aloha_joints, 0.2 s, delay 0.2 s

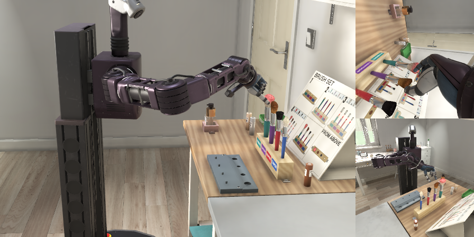R joints 100 54 -86 104 101 -44 -63, 563 -107 221, 72 8 -69, -12 99 -1, 28, tips 12 11 105, 13 67 106, 6 36 62, -8 34 55, -18 33 50. Torso joints 558. Base. Camera 351 -1564 637, -5 95 -32, 100 6 1
[1.737, 0.941, -1.500, 1.808, 1.761, -0.767, -1.107, 0.35, 0.012, 0.011, 0.105, 0.013, 0.067, 0.106, 0.006, 0.036, 0.062, -0.008, 0.034, 0.055, -0.018, 0.033, 0.050, 0.558, 0.000, 0.000, 0.000]

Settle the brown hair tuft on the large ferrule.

[1.748, 0.953, -1.498, 1.832, 1.754, -0.774, -1.075, 0.38, 0.013, 0.008, 0.105, 0.013, 0.070, 0.106, 0.006, 0.036, 0.062, -0.008, 0.034, 0.055, -0.017, 0.033, 0.051, 0.558, 0.000, 0.000, 0.000]
